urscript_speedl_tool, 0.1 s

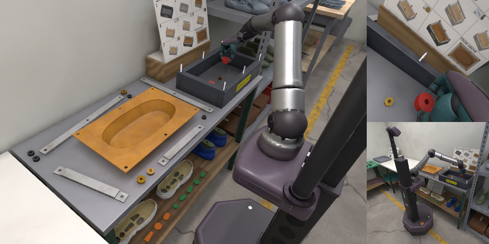R 267 581 1242, 0 100 0, -81 0 59, 19, tips 15 23 124, 15 69 125, 6 45 63, -10 43 56, -22 42 51. Base. Camera 1509, 4 64 77, 100 -7 0

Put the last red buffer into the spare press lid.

speedl(in_tool([-0.093, -0.033, 0.037, 0.00, 0.00, 0.00]), a=5)
rq_move(243)
set_thumb([0.000, 0.000, 0.000])
set_index([0.000, 0.000, 0.000])
set_middle([0.000, 0.000, 0.000])
set_ring([0.000, 0.000, 0.000])
set_little([0.000, 0.000, 0.000])
set_base([0.000, 0.000, 0.00])
